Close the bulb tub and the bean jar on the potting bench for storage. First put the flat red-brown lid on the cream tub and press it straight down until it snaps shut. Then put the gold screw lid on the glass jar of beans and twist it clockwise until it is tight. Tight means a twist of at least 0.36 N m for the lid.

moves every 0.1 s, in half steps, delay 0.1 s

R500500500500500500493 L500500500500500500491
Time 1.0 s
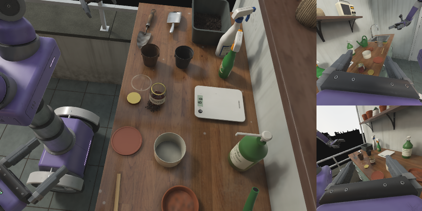C559 R441631298562507578578503437094e377571294 L454630435538507408412535466094e394562477

R502514508506504507500 L506510484503500503500
R505536517515510517485 L514526461509498510478
R507552525521514523500 L523542438514498515500
R507558527523514525483 L527550422517496518468
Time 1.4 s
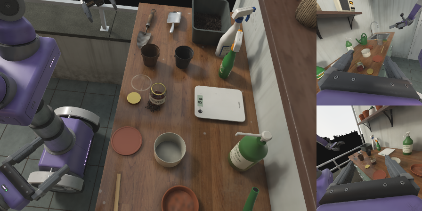C559 R442636301565506575574514434082e378572293 L456633429539513409411532467083e395562476

R505560528526514526500 L529554416520496522500
R505558528526514526493 L531552413522494521484
R507558527527516524500 L531552413522494521500
R508558529527516524492 L531550413522494521486
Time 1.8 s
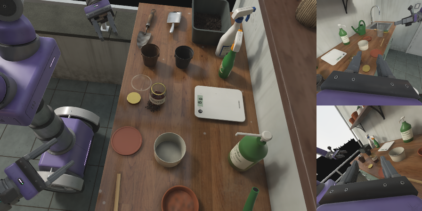C559 R443649307572505569562540432065e381576290 L462645411538532413408524468045e401562472

R507560527527514524500 L533550413522492521500
R505558528527514522493 L533550413522492521487
R505558528528514521500 L531550413522492521500
R505558528528514521492 L531550415522490519489
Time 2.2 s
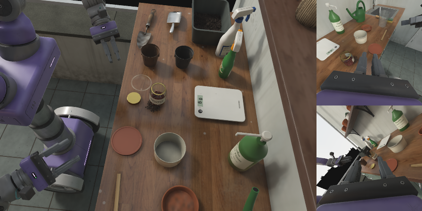C559 R445661313579504562546562437050e385585285 L468656392536551422407514467018e411564465

R507560527528514521500 L532552417521490517500
R507558527530514521493 L530552418521490517495
R505558528532514518500 L530554418521490517500
R505558528531514517500 L530556420521490517500
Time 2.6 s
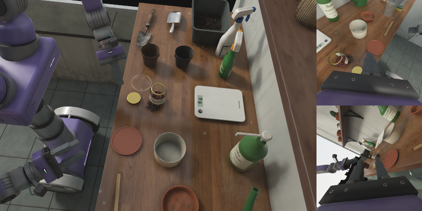C559 R446674319584503554529581450035e390596280 L474667374533567433408507462000e423569452

R505558528531514517500 L529560422521490517500
R505558528532514518500 L529562424521490515500
R505558528531514517500 L528564426518490514500
R507558527533512516500 L528566426518490514500
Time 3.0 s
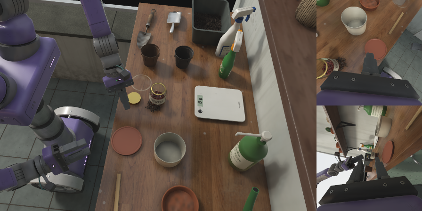C559 R448687325589501545514594469035e394612276 L480680357528580447410502457000e434578434

R505560528533512514500 L527568431518490512500
R506562530533512514500 L525570431515492509500
R506560530528512511500 L521562440510494506500
R505556528521508509500 L517550456505496503500
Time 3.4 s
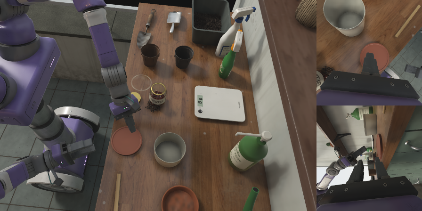C559 R449700331593500537503600492035e395630276 L485695342523588459413500451000e441594418

R503540520512504505500 L512530474
R501518510 L506512490
hold
R498500501500500500500
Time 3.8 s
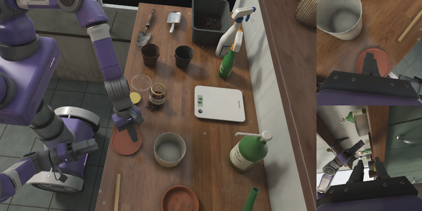C559 R450707334594500534500600500035e396642277 L487701337523589460413500450000e443603411

hold
hold
hold
L499518498
L501534498
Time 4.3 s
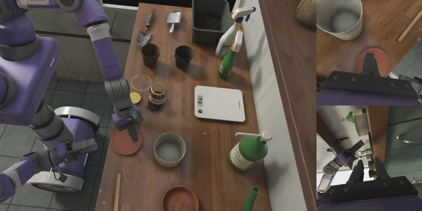C559 R449707334594500534500600500035e396642277 L487701337523589460413500450000e443603411

L502536499
L501526502
L500518500
L496514499
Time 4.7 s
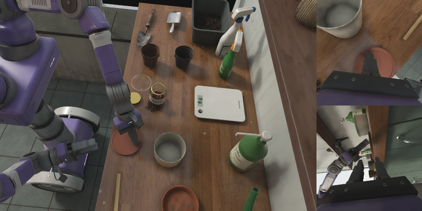C559 R450707334594500534500600500035e396642277 L487707337523589460413500450000e444607410

L475512500
L451512503502500501500
L441512503
L446510506
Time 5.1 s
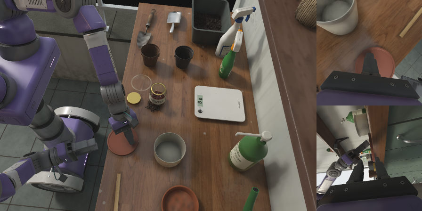C559 R450707334594500534500600500035e396642277 L482707337524588460414501450000e442603407

L467490509
L489468511
L502450516
L503452520
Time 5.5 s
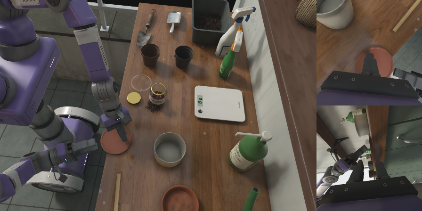C559 R450707334594500534500600500035e396642277 L476703339523589461414501450000e437596404

R500500500 L502470514
hold
hold
hold
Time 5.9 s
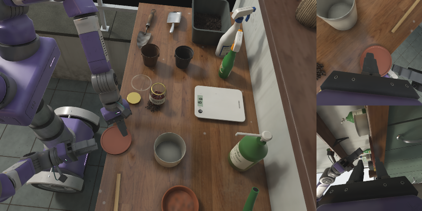C559 R450707334594500534500600500035e396642277 L477698341523589461414501450000e438592410

hold
hold
hold
R518512504500500500496 L505496528500488506510e500490516
R534522510500500500491 L509490558500476515517e504484538
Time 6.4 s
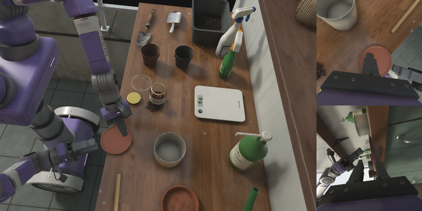C559 R450707334594500534500600500035e396642277 L477698342523589461414500449000e438592410

R541518516 L511488572501470518500e505482550
R537508515500500500465 L510488568501468518527e505486548
R520502507 L508490562500466516500e503488543
R506500500 L507492556502466516509e501488535
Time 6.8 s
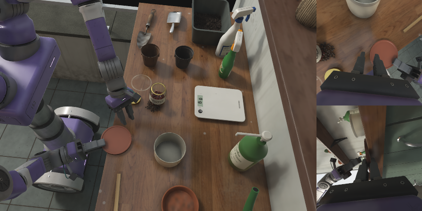C559 R458710337594500534500600500009e400645280 L479695356520592466428490431027e439588419

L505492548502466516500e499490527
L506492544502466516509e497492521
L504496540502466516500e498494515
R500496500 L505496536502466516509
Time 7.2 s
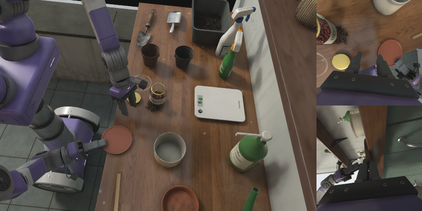C559 R458710337594499534500600500008e400645280 L480694367517595472450484415045e439586425

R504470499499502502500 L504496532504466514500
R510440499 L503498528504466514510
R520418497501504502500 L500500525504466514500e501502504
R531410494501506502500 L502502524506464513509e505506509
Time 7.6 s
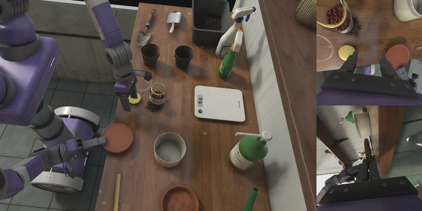C559 R460702337594501533499600500009e401639279 L481693373513597478475482405064e438585427

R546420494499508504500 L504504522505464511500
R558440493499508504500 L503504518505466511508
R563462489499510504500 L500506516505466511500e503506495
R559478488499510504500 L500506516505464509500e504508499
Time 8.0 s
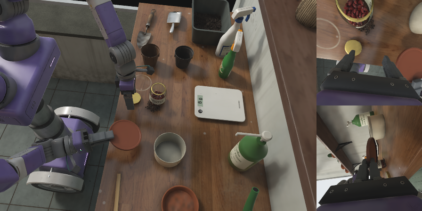C559 R470686335596504528496600499011e403622280 L482694378509598485502485401081e439586428

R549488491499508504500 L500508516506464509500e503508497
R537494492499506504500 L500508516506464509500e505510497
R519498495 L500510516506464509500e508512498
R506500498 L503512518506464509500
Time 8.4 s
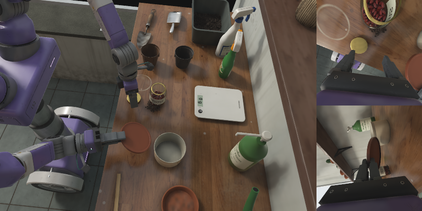C559 R480684333597507522493600499010e406617282 L482695381506599491530490405081e440588427

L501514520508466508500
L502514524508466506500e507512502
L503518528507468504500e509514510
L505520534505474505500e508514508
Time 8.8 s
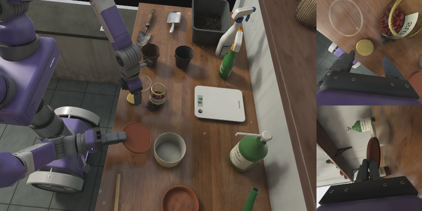C559 R480684333597507522493600499009e407617283 L482698386502600498554497416081e441590427

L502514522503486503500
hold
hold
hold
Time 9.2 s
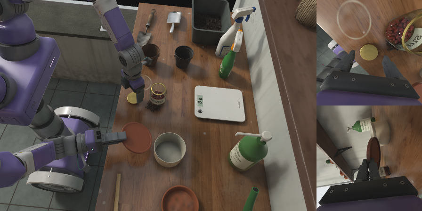C559 R480684333597507522493600499009e407617283 L483701389500600500561500421081e442592428

hold
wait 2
R486502502499498498500
R470504504501496498500
R454508506501494496500
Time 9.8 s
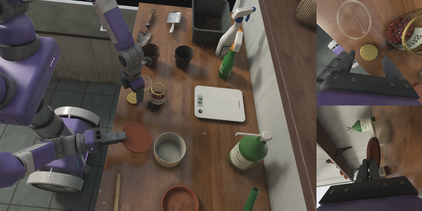C559 R479684333597507523493600499009e406617282 L483701389500600500561500421081e442592427

R447514510501492496500
R449524509501490496500
R455532510501492496500
R460540506501494496500
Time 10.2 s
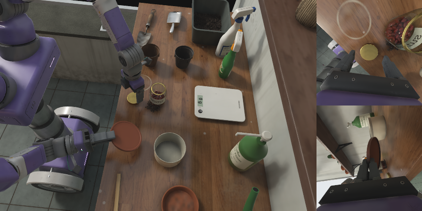C559 R468687335596504528496600499009e403621280 L483701389500600500561500421081e442592428

R466548505501494496500
R474554505501494498500
R480556503499496498500
R486548502499498498500
